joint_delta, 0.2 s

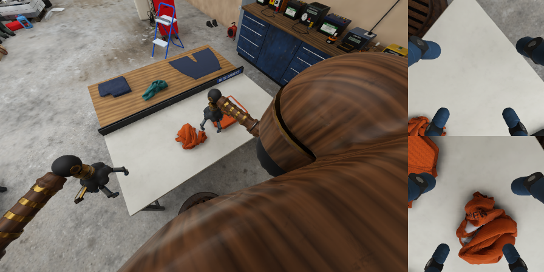R joints 87 37 -94 106 37 -100 -74, 542 -415 227, 0 0 -100, 0 100 0, 140, tips 0 -84 179, 76 0 179, 0 76 179, -76 0 179. L joints 74 65 -112 122 58 -87 -36, 500 300 299, -1 0 -100, 0 100 0, 140, tips 0 84 179, 76 0 179, 0 -76 179, -76 0 179. Torso joints 673. Base. Head -34 60. Camera 91 -37 1080, 41 -28 -87, -56 -83 0

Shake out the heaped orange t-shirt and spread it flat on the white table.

R492497501504498496509482t500509500i488500500m500488500r512500500 L500500500500500500500481t500491500i488500500m500512500r512500500
